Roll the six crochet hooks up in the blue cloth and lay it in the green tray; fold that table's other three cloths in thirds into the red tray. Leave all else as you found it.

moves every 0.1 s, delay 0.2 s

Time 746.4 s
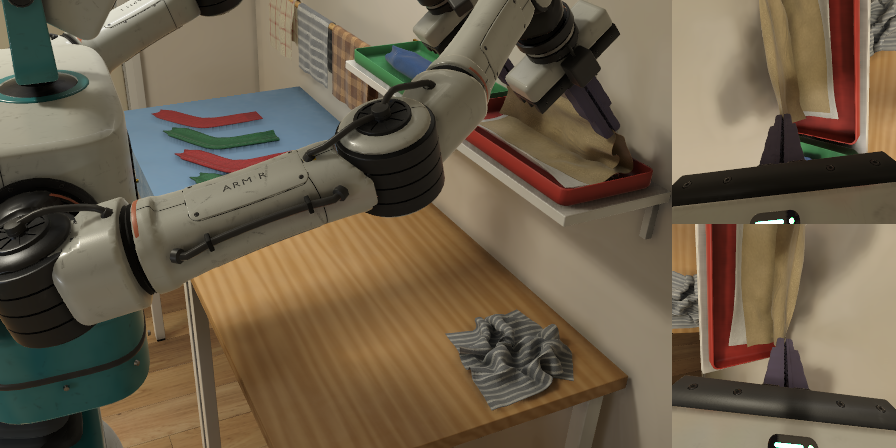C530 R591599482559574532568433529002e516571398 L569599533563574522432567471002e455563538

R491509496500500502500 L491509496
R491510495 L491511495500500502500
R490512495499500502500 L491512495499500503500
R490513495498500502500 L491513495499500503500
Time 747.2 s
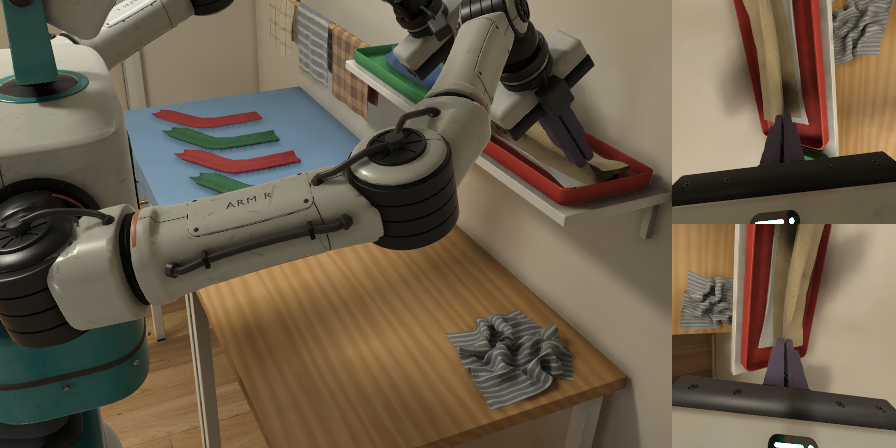C530 R583609478556577530571437531002e518574389 L561609529560577521429563469002e451565543

R496506498500500501500 L497506498
R498503499 L498504499
hold
hold
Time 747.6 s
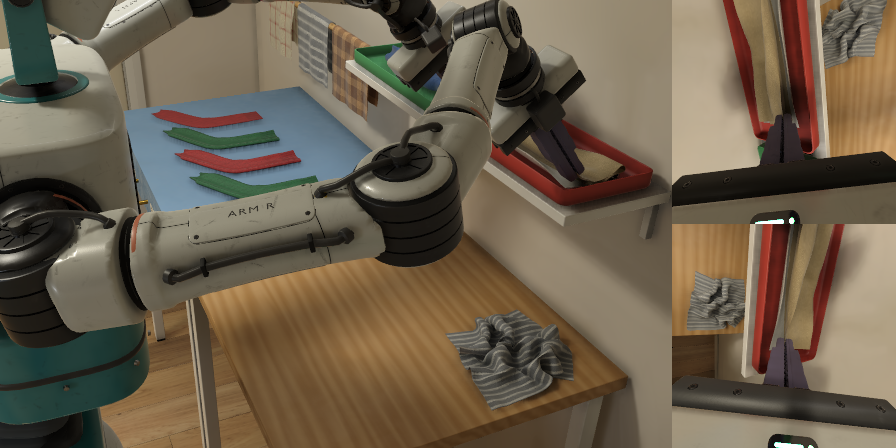C530 R581612477555578530571437531002e519575388 L560612528560577521429563469002e451565544

L500499500
hold
R500500500
hold
L500499500
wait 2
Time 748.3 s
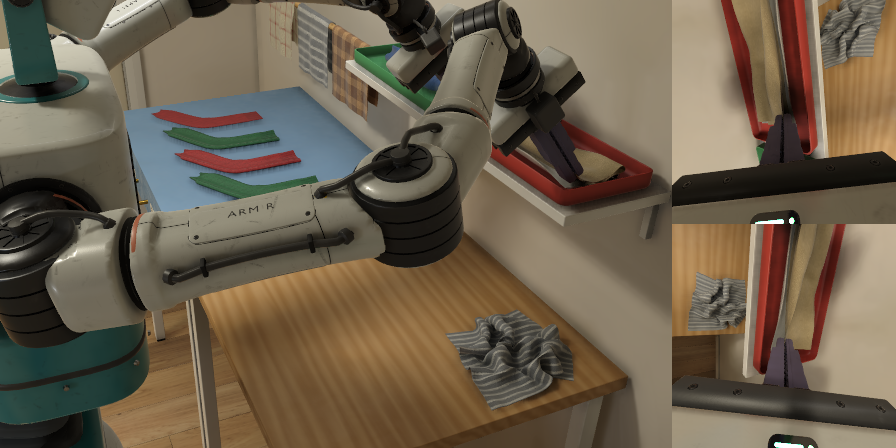C530 R581612477555578530572437531002e519575388 L559612528560577521429563469002e451565544

hold
R499501500 L499500499
R498501499 L497501499
R498501498 L496501499
R498501499 L495501498
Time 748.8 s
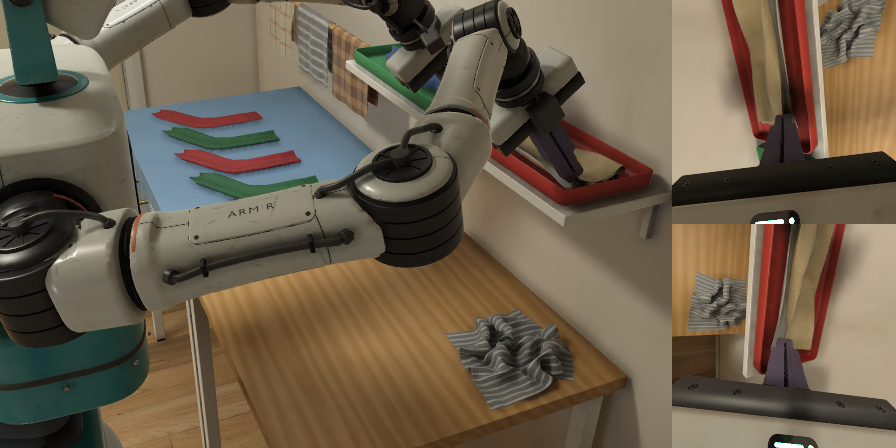C530 R580612477555578530572437531002e519576387 L559612527560577521429563469002e450565544

R497501499 L495501498e497496501
L496501499
hold
R500500500
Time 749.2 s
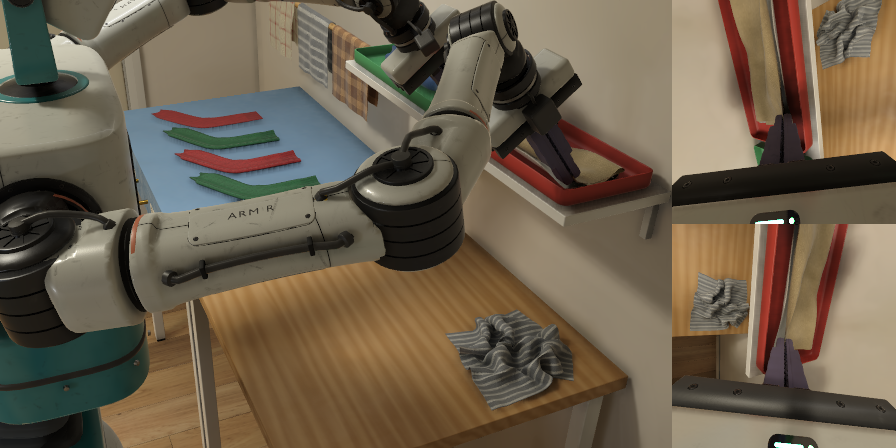C530 R579613476555578530572437531002e519576386 L557612527560577521429563469002e449564545

hold
hold
R501499500500500500507 L501499500500500500510
R502498501500500500513 L503498501500500500513
R503497502 L503497501
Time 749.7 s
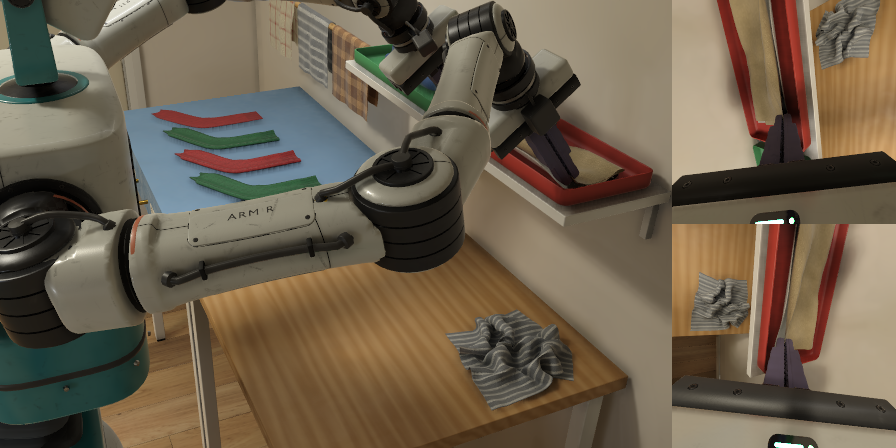C530 R579612476555578530572437531002e519576386 L557612527560577521429563469002e449564545

R502497501500500500508 L502497501500500500514
R501497500 L501497500
R500496499 L499497500
R496494498 L496495499
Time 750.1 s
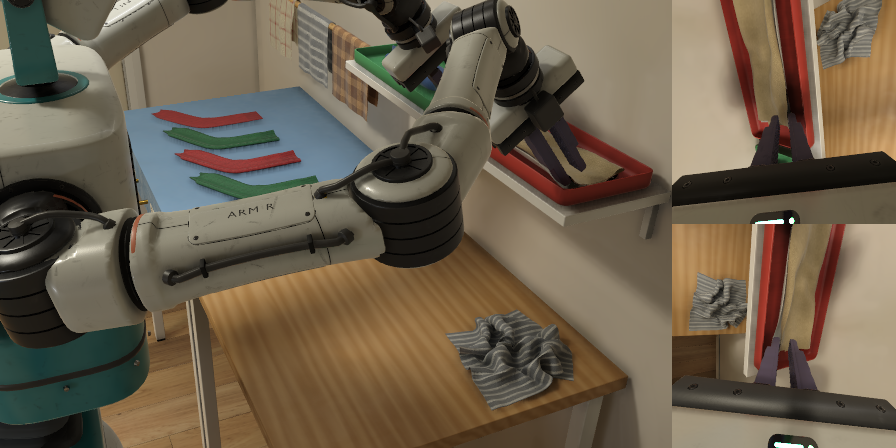C530 R580611477555578530572437531016e518575387 L558611527560578521429563469016e449564544

R493492496 L493492499
R491490494500500500503 L490489498500500500503
R490488494 L488488497
R487484493 L486484496
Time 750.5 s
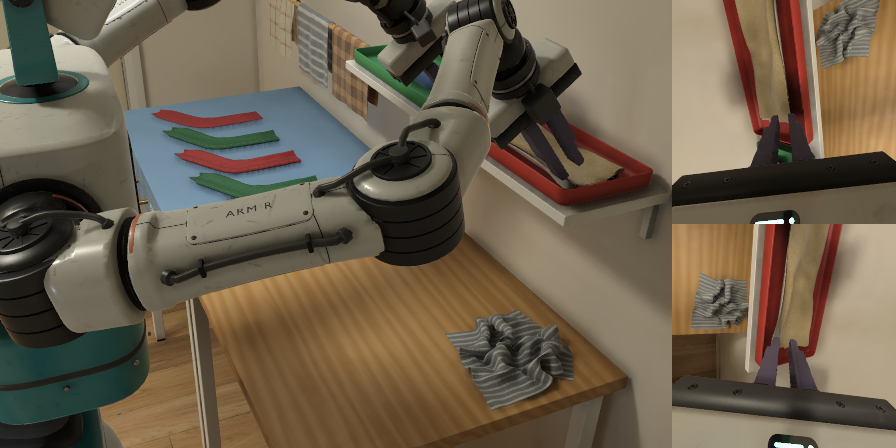C530 R578608475555578530572437531019e518574385 L555608527560577521429563469019e447562546

R484481492 L485481494
R484481493 L484481494
R487484494 L487483495
R492491497 L493491497
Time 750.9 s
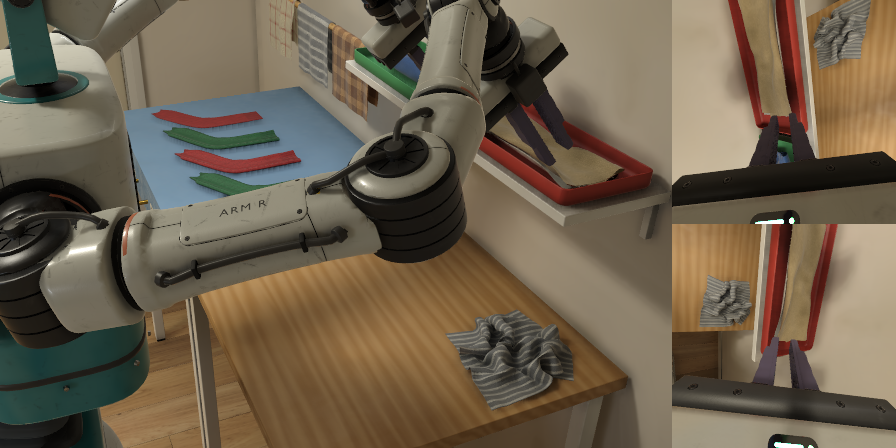C530 R571600472555578530571437531019e517570381 L548600524560577521429563469019e443558547

L498498499
hold
hold
hold
